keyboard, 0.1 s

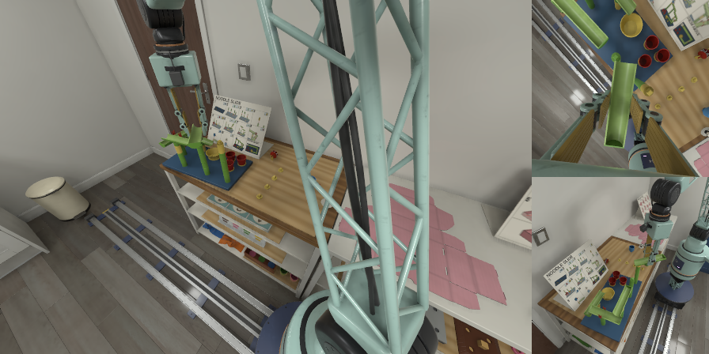R -268 329 621, 0 100 0, 98 0 21, 42. Base. Head -20 43. Camera 666, 0 68 73, 100 0 0

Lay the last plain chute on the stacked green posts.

> a8 r1 w5 q4 x5
